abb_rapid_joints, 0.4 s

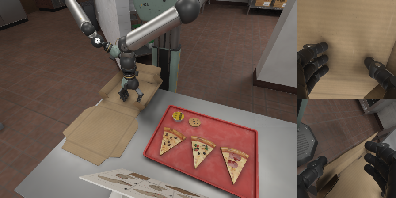R joints 78 65 -114 124 -33 25 70, 294 -96 986, -31 77 -56, 38 64 67, 64, tips 0 -43 145, 23 39 146, 0 39 147, -23 39 147. L joints 90 8 -119 80 -61 5 74, 535 31 900, 0 -1 -100, 0 100 -1, 61, tips 0 40 145, 23 -39 146, 0 -39 146, -23 -39 146. Torso joints 842. Base. Camera 1130 417 1526, -67 -32 -67, -41 91 -3
T_ROB_R: MoveAbsJ [78.4,64.7,-114.2,124.2,-32.9,24.8,70.1], vmax, fine, tool0;
T_ROB_R: g_MoveTo 64.0;
T_ROB_R: Set_thumb [0.0,-42.9,145.1];
T_ROB_R: Set_index [23.0,38.7,146.5];
T_ROB_R: Set_middle [0.0,38.8,146.8];
T_ROB_R: Set_ring [-23.0,38.9,146.6];
T_ROB_L: MoveAbsJ [90.2,8.0,-119.0,80.5,-61.0,4.8,73.9], vmax, fine, tool0;
T_ROB_L: g_MoveTo 61.5;
T_ROB_L: Set_thumb [0.0,40.2,145.0];
T_ROB_L: Set_index [23.0,-38.8,146.4];
T_ROB_L: Set_middle [0.0,-39.0,146.4];
T_ROB_L: Set_ring [-23.0,-39.0,146.5];
Set_torso [841.6];
Set_base [0.0,0.0,0.0];

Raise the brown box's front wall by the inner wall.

T_ROB_R: MoveAbsJ [81.8,60.1,-109.8,115.8,-36.5,32.7,73.2], vmax, fine, tool0;
T_ROB_R: g_MoveTo 58.9;
T_ROB_R: Set_thumb [0.0,-37.6,144.2];
T_ROB_R: Set_index [23.0,38.9,146.3];
T_ROB_R: Set_middle [0.0,39.0,146.5];
T_ROB_R: Set_ring [-23.0,38.6,146.5];
T_ROB_L: MoveAbsJ [89.2,7.6,-119.5,79.3,-60.4,4.7,73.3], vmax, fine, tool0;
T_ROB_L: g_MoveTo 65.9;
T_ROB_L: Set_thumb [0.0,41.7,145.6];
T_ROB_L: Set_index [23.0,-42.4,146.8];
T_ROB_L: Set_middle [0.0,-41.6,146.8];
T_ROB_L: Set_ring [-23.0,-41.7,147.5];
Set_base [0.1,0.0,0.0];
